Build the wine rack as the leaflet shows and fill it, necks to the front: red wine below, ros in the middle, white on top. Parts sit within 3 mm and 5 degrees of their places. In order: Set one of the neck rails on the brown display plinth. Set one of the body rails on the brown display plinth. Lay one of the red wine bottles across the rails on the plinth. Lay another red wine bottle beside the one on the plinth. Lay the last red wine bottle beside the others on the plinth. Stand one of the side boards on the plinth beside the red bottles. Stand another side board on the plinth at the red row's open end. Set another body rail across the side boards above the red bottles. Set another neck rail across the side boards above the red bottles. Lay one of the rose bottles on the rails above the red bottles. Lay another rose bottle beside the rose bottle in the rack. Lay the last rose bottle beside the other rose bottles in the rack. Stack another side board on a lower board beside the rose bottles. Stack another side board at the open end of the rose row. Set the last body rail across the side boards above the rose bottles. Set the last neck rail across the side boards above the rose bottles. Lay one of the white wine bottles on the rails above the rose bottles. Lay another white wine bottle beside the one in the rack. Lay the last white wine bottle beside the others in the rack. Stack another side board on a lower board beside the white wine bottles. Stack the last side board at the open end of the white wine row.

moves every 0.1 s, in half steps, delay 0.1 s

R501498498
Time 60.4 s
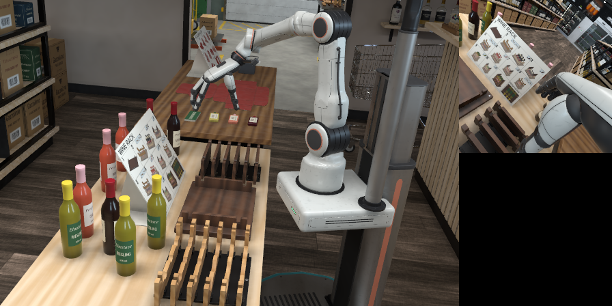C523 R496651708500600501402500480136t521485675i530648677m506649678r482650673l460647646e584556638

hold
Ri501500500m501500500r500485502l500497502
Ri503500500m502500500r501441491l502469509
Rm503500500r502416458l509424494
Ri503501500r503430424l511414454
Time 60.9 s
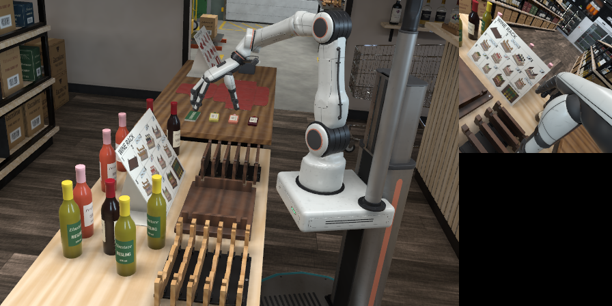C523 R496650708500600501402500480136t521485675i532648677m507649678r483608670l461626654e584556638

Rr501468434l507445436
Rr501494466l501486451
Rr501500492l499502478
Ri500499500r501500497l501501492
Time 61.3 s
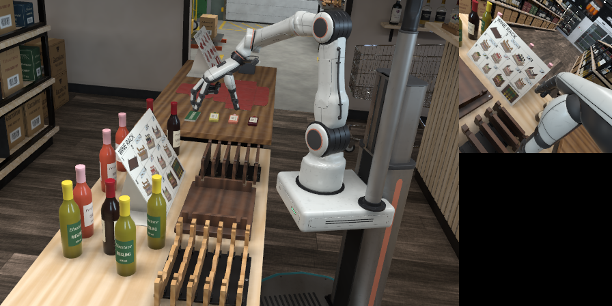C523 R496650708500600501402500480136t521484675i534648677m509649678r485557596l469555591e584556638

R498500486501500498500t500506502i500494501m500494500l501500496
R493502465503502495500t500511502i500489501m500488500l501500498
R486502436503504490500t500511501i500493499m500488500
R482502409505506487500t500511500m500488500
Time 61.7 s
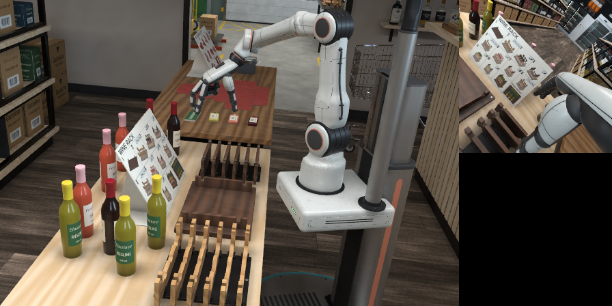C523 R495651703503600502402503481125t521493677i534637680m509640678r486557594l470555585e585555636

R479504392506508485500t500509499i500494498m500488500
R479506385506508488500t500511500i500489500m500488500
R481508384506506489500t500511500i500488500m500488500
R485508386505506491500t500512500i500487500m500488500
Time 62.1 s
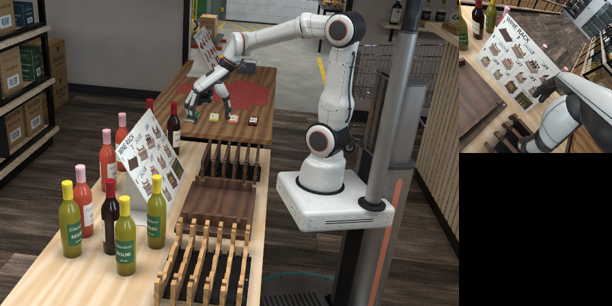C523 R491652680514599506402515488099t522505677i533627678m509625678r486557594l470555585e592555626

R486510389504506493500t500511500i500488500m500488500
R489512391503506495500t500510500i500488500m500488500
R492514390504506497500t500510500i500488500m500488500
R492514390503506499500t500510500i500488500m500488500
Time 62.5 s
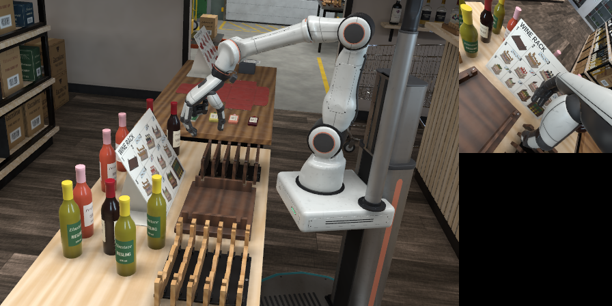C523 R488655655520597509403521493070t522519677i533611678m509610678r486557594l470555585e600555624

R495516393500504500500t500509500i500488500m500488500
R496518394500504500500t500510500i500488500m500488500
R499518394502504501500t500510500i500488500m500488500
R500520392501504503500t500511500i500489500m500495500
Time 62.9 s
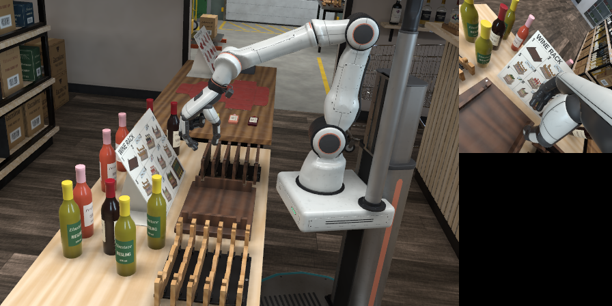C523 R487659631521597512402522497043t522531677i534596678m509594678r486557594l470555585e604556626

R502522393500506504500t500511500i500495500m500495500
R504522394500506504500t500500499m500498500
R504522396499504506500t501510497i499494498m500492497r500501498l500500498
R506522397498504508500t500502500i500499500m500499500r500501500l500500499
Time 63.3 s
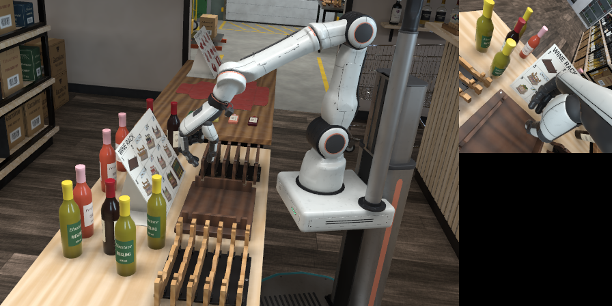C523 R488664607519597514402519501027t522540676i534588678m509588678r486557593l470555585e601555629

R508524398497504510500r500500501
R511528397497502510500t499500502l501500501
R512530398497502510500t500505499i500497499m500498499r500499500l501500500
R514530399496504512500t501516496i499492498m500492497r500500496l501501497
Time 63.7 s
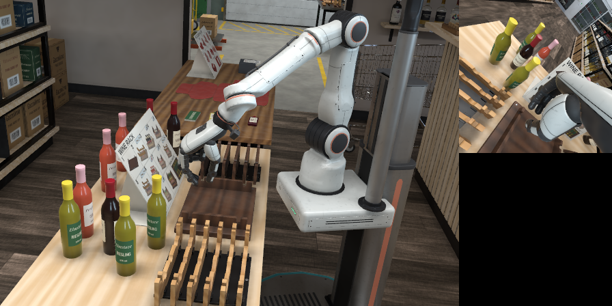C523 R489669584512598514401511503022t522544677i533587678m509587678r486557594l470555584e594555628

R516532400497504514500t500501500i500501500m501500500r500501500l500500501
R518534401497506514500m500503501r500500501l500500501
R518536401498506517500i501505501
R516540405499504520500
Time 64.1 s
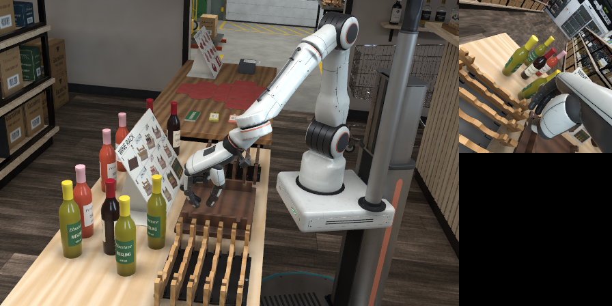C523 R492677561501599514400500507018t522548676i533587678m509586677r486557593l470555584e585555620

R515544415497502519500
R514546435496502516500
R510546460494500511500
R504540484495500504500
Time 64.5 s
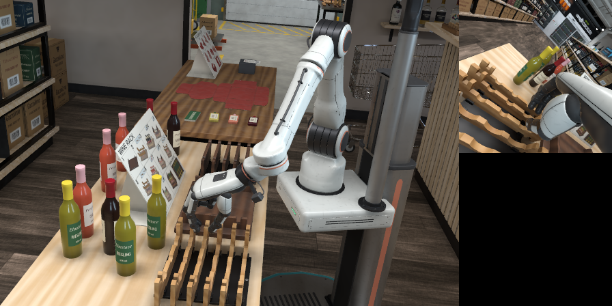C523 R495687543488598513401487509020t522546677i534587678m509587678r486557594l470555584e578559605

R500526500
hold
R500500504
hold
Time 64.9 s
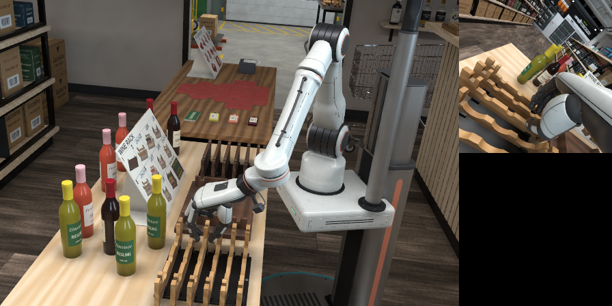C523 R495692542487598512401486510020t522546677i534587678m509587678r486557594l470555584e575560600

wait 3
R501496503
hold
hold
R499502502
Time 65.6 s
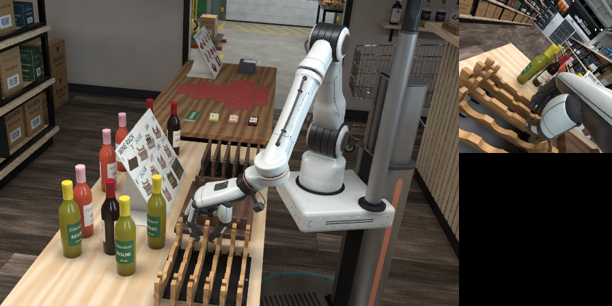C523 R495691542487599512401486510020t522546677i534587678m509587678r486557594l470555584e575560600

R496518503
R493536501
R493544501
R494540499499500502500
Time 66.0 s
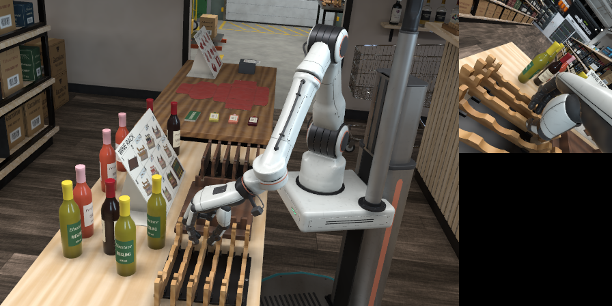C523 R494696542488599512401486510020t522546677i534587678m509587678r486557594l470555584e573562598

R497530501
R501526503t500501500i500499500m500499500
R501522503t500504499r500500499
R502520501t500503500m500498500r500501500
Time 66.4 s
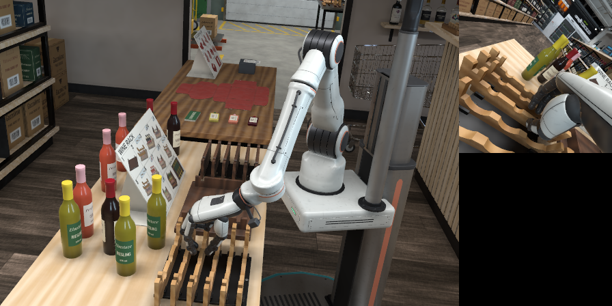C523 R493703542487598512401486510019t522546677i534587678m509587678r486557594l470555584e570564592

R502512501t500504500i500496500m500496500
Rt500503500m500496500r500500501
Rt500504500i500496500m500496500
Rt500499500i500496500m500495500
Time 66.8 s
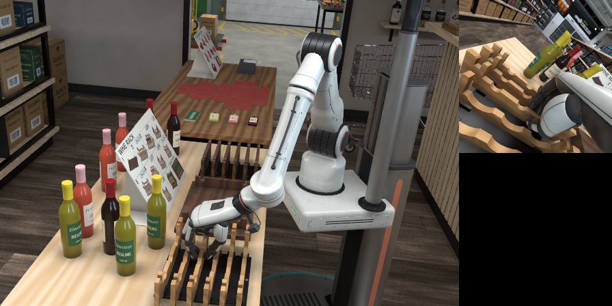C523 R493707542487598512401486510012t522550677i534583678m509583678r486557594l470555585e569566590

Ri500496500m500501500
Rt500501500i499500500m500499500
Rt501518495i498495498m500494497r500500497l500500498
Rt503533488i497487495m499485493r500500496l501500496
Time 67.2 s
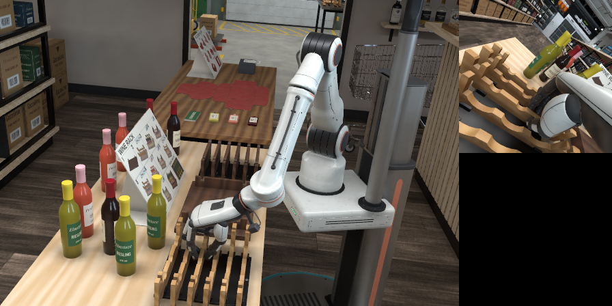C523 R493707542487598512401486510011t522549677i534580678m509582678r486557594l470555585e569566590

Rt505541481i497481492m499480490r500500496l501501496
R501494503t505539482r500500496l501501496
R499478502i496480492m499480490r500500496l501501496
R499462502r500500496
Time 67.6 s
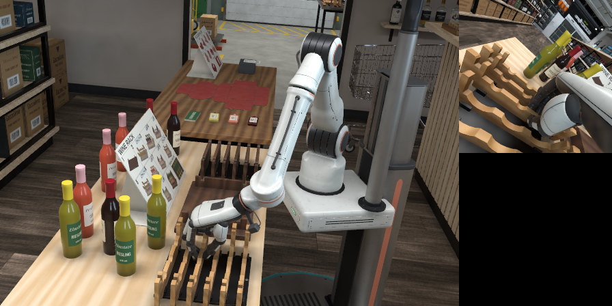C523 R493706542487598512401486510006t522554676i534580678m510581678r486557589l470556580e569566591

R502452501r500501496l500501497
R501446503r500501496l500501497
R501436503
R504426505500504500500m496480490r499501496l500501497
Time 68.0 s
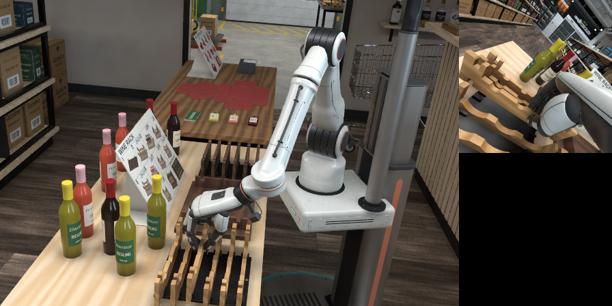C523 R493697542487598512401486510005t522554676i534580678m511581678r487557584l470558576e573562596

R513416514500514500500
R523412525500526500500
R532432535500538500500r500502499l500501499
R538458540501546498500
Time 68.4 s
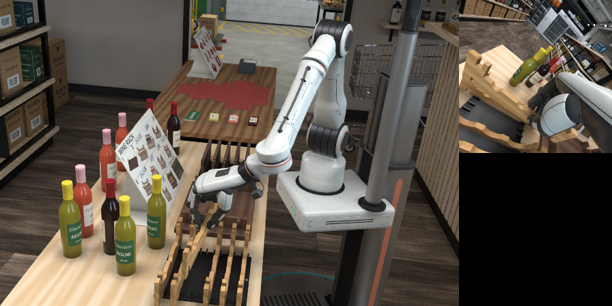C523 R496679545487598513403485520005t522554676i533580678m508580678r486558581l469559573e579558606

R540478545501552498500
R539486547500554500500r499502499
R539490550501556498500
R541494551503554499500
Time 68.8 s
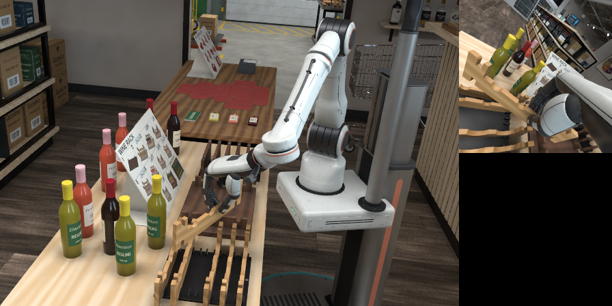C523 R505673554492599515417485554005t522554676i533580678m508580677r486560580l469560572e581557608

R539496552503554499500
R537498551502554496500
R534498552500556496500
R531500550501556498500
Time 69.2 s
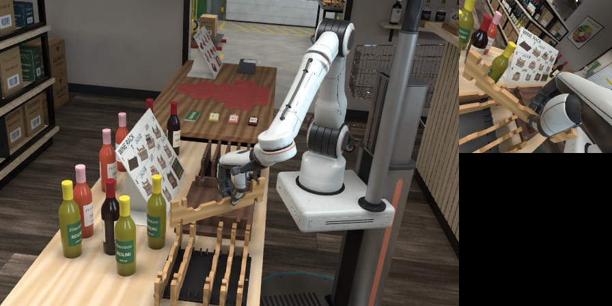C523 R513671565500599517446486583005t522554676i533580678m508580677r485561579l469560572e580558606

R526502550501554498500
R522504550502554496500
R517506549501554498500
R514508548503556499500
